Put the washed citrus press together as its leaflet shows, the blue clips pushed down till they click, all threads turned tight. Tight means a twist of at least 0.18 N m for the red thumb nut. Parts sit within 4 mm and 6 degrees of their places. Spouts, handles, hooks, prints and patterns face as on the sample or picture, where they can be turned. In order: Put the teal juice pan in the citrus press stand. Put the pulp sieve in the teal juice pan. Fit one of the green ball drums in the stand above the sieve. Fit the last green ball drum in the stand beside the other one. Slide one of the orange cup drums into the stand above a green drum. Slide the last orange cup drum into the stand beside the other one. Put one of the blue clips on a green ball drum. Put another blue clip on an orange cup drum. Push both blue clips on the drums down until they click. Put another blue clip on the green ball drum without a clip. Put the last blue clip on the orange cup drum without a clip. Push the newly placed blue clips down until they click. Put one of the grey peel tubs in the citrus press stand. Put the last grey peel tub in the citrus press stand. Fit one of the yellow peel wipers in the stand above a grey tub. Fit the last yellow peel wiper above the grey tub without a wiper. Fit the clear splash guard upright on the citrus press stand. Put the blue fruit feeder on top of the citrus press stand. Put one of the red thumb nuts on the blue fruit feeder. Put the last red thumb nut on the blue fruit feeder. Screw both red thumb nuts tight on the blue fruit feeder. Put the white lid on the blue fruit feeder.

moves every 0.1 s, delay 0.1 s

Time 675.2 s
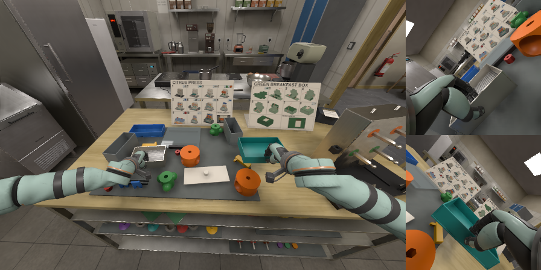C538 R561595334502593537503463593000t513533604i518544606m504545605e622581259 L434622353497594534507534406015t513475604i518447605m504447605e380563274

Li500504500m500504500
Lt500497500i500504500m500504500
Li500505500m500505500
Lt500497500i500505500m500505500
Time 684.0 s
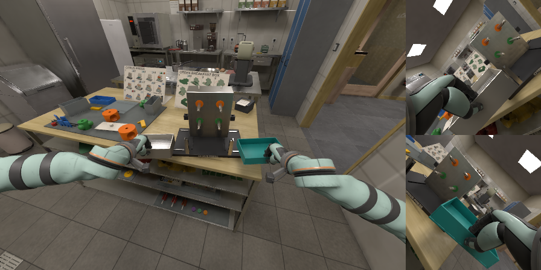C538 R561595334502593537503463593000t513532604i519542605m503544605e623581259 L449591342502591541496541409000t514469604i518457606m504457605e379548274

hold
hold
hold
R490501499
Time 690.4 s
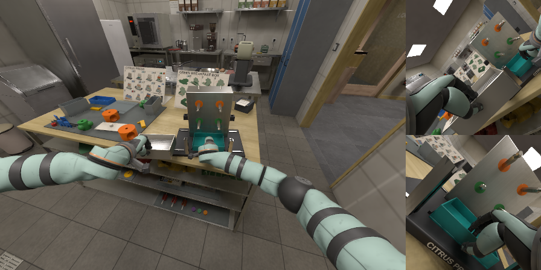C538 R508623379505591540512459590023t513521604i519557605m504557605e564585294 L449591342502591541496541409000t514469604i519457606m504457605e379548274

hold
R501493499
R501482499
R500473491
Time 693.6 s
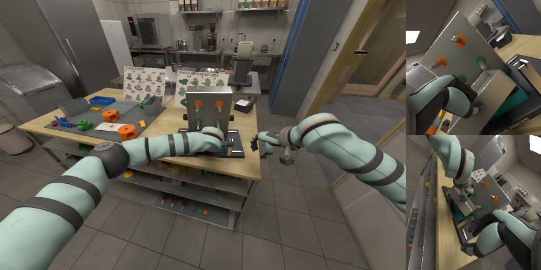C538 R550585334497599513454487588024t513521605i518557605m504558605e619571269 L507606373500595532513532406000t515469604i518456605m504458604e441564306

R499498499
hold
Lt499488496i499509497m500504498
hold
hold
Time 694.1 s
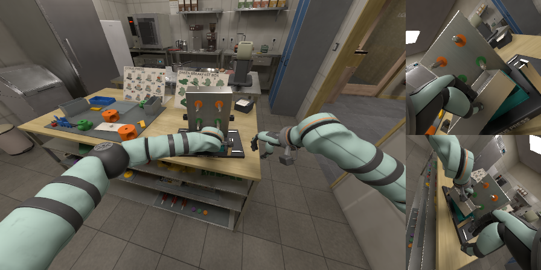C538 R550585334497599513454487588024t513521605i518557605m504558605e619571269 L507606373500595532513532406000t514469604i518456606m504458604e441564306

hold
hold
R498499499
L498498498
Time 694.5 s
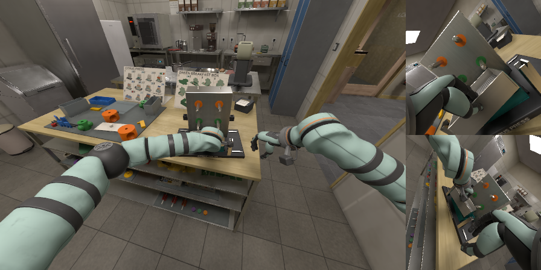C538 R550585334497599513454487588024t513521605i518557605m504558605e619571269 L507606373500595532513532406000t513469604i518457606m504458605e441564306

R498498499
hold
L499497499
hold
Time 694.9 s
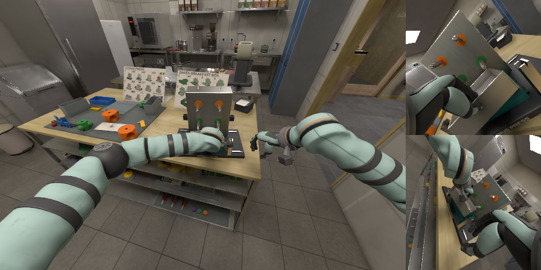C538 R550585334497599513454487588024t513521605i518557605m504558605e619571269 L507606373500595532513532406000t513470604i518457606m504458605e441564306

L499498498501501500500
L499498498502502500500
L498498499502503500500
L498498499503504501500
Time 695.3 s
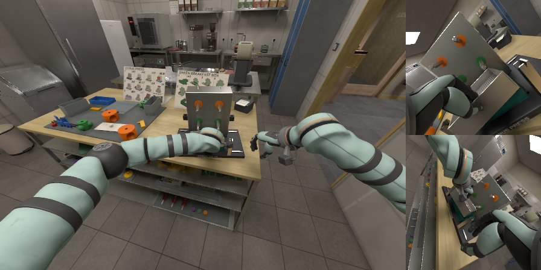C538 R550585334497599513454487588024t513521605i518557605m504558605e619571269 L507606373500594533511533406000t513470604i518457606m504458605e440564306

L499498498503504500500
L499498498503504500500
L498498498503505500500
L498498498503505500500
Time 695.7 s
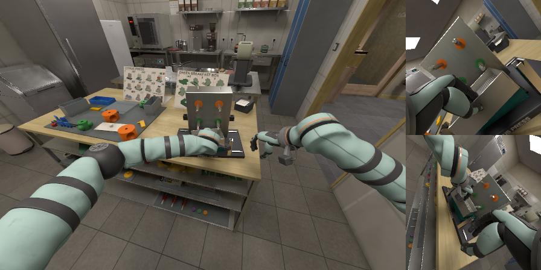C538 R550585334497599513454487588024t513521605i518557605m504558605e619571269 L507606373502593536505536407000t513470604i518457606m504458605e438564306

L499498498503504500500
L498498498504504501500
L498498498504505501500
L499499498503505500500
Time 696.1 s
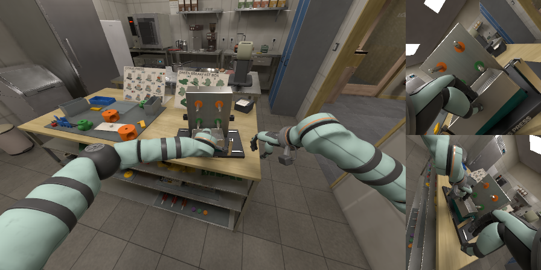C538 R550585334497599513454487588024t513521605i518557605m504558605e619571269 L507606372504591540499540409000t513470604i518457606m504458605e435564306

L499499498503504500500
L498498499503504500500
L498498499502504500500
L499498498502503500500
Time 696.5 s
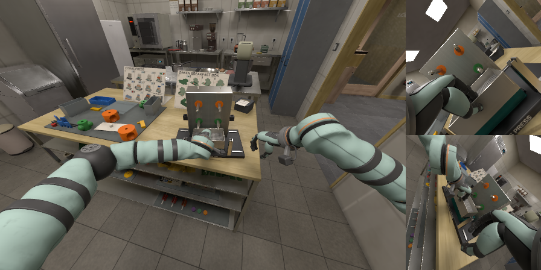C538 R550585334497599513454487588024t513521605i518557605m504558605e619571269 L506606372506590544492544411000t513470604i518457606m504458605e432564306

hold
L499498499
hold
hold
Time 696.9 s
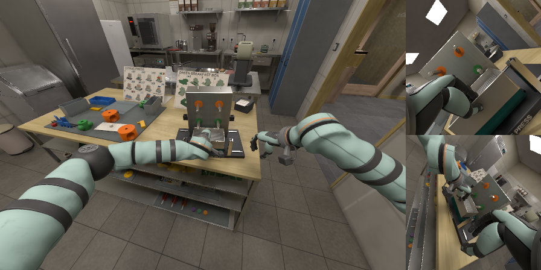C538 R550585334497599513454487588024t513521605i518557605m504558605e619571269 L506607372507589545490545412000t513470604i518457606m504458605e431565305

hold
hold
hold
L500499505500499500500
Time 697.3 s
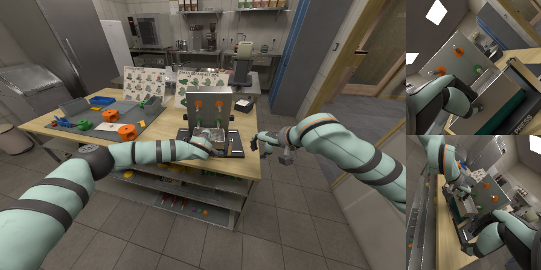C538 R550585334497599513454487588024t513521605i518557605m504558605e619571269 L506607373507589545490545411000t513470604i518457606m504458605e431565305

L500500512501498500500e511498502
L501501516501498499500
L500501515501498499500
L500503509
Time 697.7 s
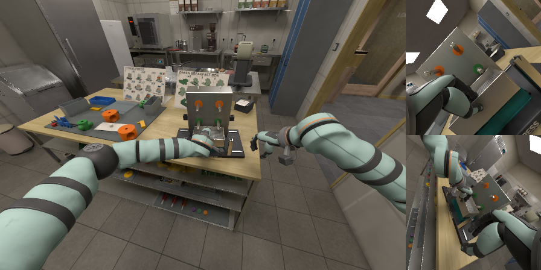C538 R550585334497599513454487588024t513521605i518557605m504558605e619571269 L507608378506589545492545411000t513470604i518457606m504458605e435564306

L499505503501499500500
L499507500
L499508499
L498510498
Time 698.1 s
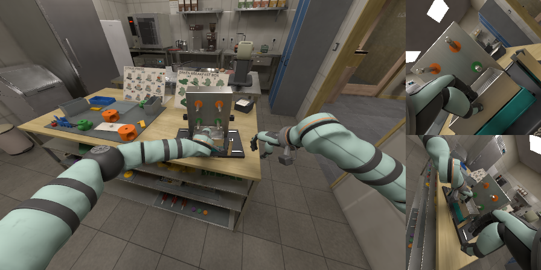C538 R550585334497599513454487588024t513521605i518557605m504558605e619571269 L507611380506589546493546411000t513470604i518457606m504458605e438566306

L499511497500499500500
L499510498
L499508498
L499504498
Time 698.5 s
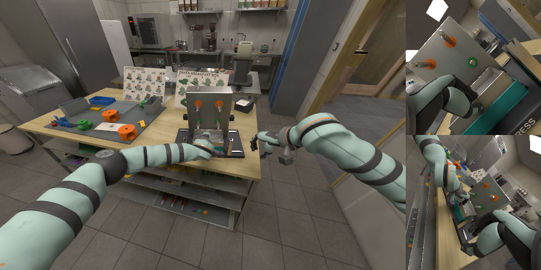C538 R550585334497599513454487588024t513521605i518557605m504558605e619571269 L507617380505589545494546411000t513470604i518457606m504458605e439570305

Li499507497m500506496
hold
hold
hold
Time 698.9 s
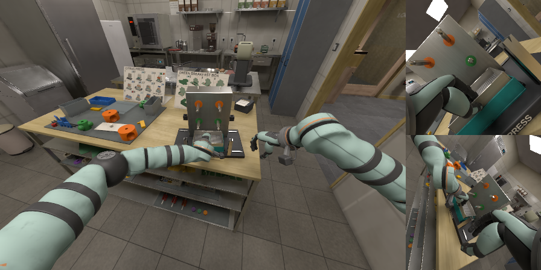C538 R550585334497599513454487588024t513521605i518557605m504558605e619571269 L507618380505589545494546411000t513469604i518457606m503457605e439570305

Lt500494498i499504498m501504498
Lt501500500i500501500m501500500
Lt500501500i500499500m500499500
Lt500502500i500499499m500499499
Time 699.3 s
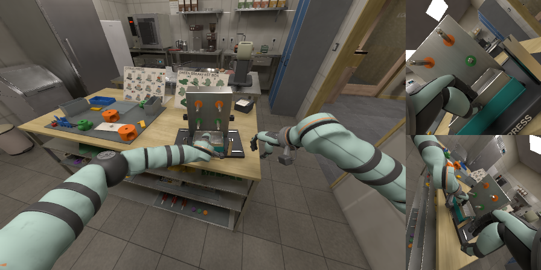C538 R550585334497599513454487588024t513521605i518557605m504558605e619571269 L507618380505589545494546411000t513469604i518455606m503456605e439570305

Lt500503500i500499499m499499499
Lt500504500i500498499m500498499
Lt500512501i500489500m500489500
Lt500516501i500488500m501487500
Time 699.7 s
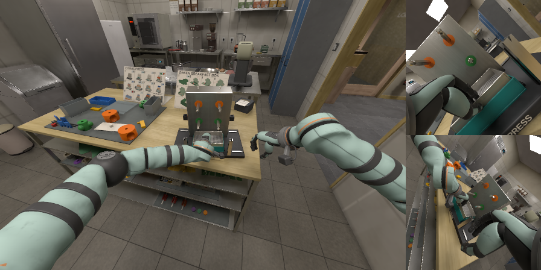C538 R550585334497599513454487588024t513521605i518557605m504558605e619571269 L507618380505589546494546411003t513469603i518454605m502454605e439570305

Lt500518501i500491500m501491500
Lt500507501m501496501
Lt500498500
Lt500494500
